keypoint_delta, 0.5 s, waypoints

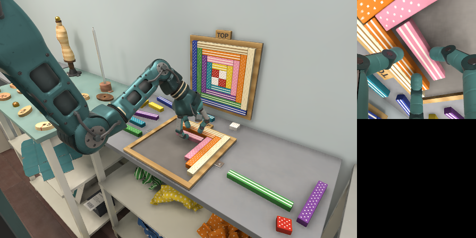R 31 436 647, 13 98 16, -98 10 18, 42, tips 0 -29 152, 25 15 152, -26 15 153. Base. Camera 472, -2 52 86, 100 3 0

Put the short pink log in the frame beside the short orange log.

R513500514505500499497501501i499500500m499500500 B500500500
